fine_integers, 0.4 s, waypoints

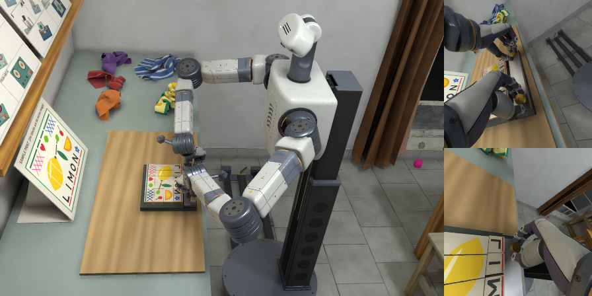R 394 -84 853, 0 0 -100, -45 -89 0, 18, tips 15 30 124, 25 62 125, 6 64 125, -10 40 63, -21 39 57. L 394 86 852, 0 1 -100, -18 98 1, 16, tips 15 -31 124, 25 -62 125, 6 -62 124, -10 -40 63, -21 -39 57. Base. Camera 471 1316 2029, -11 -79 -61, -99 8 7
39396,-8430,85347,30533,-7313,-4,1768,1451,3042,12408,2453,6234,12548,636,6386,12498,-1000,3977,6315,-2130,3906,5729,39436,8575,85171,2809,-31279,-97,1645,1534,-3067,12365,2452,-6232,12486,608,-6192,12440,-999,-4021,6314,-2068,-3875,5699,0,0,0

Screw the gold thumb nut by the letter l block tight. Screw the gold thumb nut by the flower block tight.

39276,-8491,85351,26414,-16936,16,304,1725,4640,11910,2272,5294,12276,546,5683,12196,-991,3986,5846,-2030,4006,5429,39449,8552,85183,-7667,-30415,3,200,1734,-5557,11484,2131,-4845,12120,593,-5081,12037,-990,-4018,5837,-2065,-3901,5339,2,72,1
